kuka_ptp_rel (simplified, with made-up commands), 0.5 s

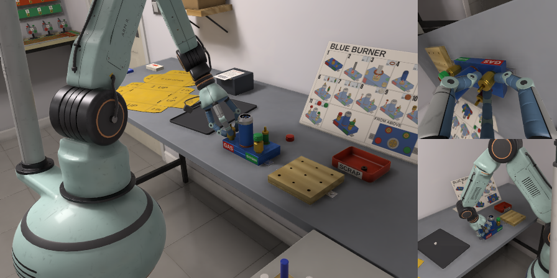R joints -13 25 120 -47 49 10, 380 -43 918, -3 -55 -84, 75 54 -38, 24, tips 0 -20 147, 16 13 146, -17 9 146. Torso joints 276. Base. Camera -367 -664 1404, 64 61 -46, 65 -75 -9

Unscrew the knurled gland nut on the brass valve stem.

PTP_REL {A1 -0.12, A2 -0.01, A3 -0.10, A4 0.07, A5 0.12, A6 -59.44}
GRIP(9.3)
SET_thumb({thumb_x 0.0, thumb_y -1.4, thumb_z 0.0})
SET_index({index_x 3.2, index_y 0.2, index_z 0.7})
SET_middle({middle_x -3.1, middle_y 2.2, middle_z 1.3})
